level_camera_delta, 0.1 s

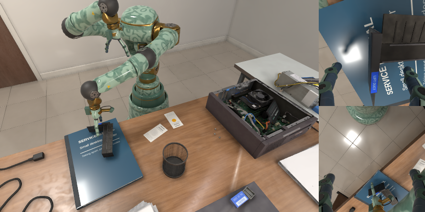R -172 328 668, 0 100 1, 94 0 -34, 83, tips 0 -50 96, 0 49 97. L -242 543 455, -4 99 -9, 12 -9 -99, 74, tips 0 44 98, 0 -41 99. Camera 589, 0 69 73, 100 0 0

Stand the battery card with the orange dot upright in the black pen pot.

R500500500 L500500500500500500509t500506498i500492497
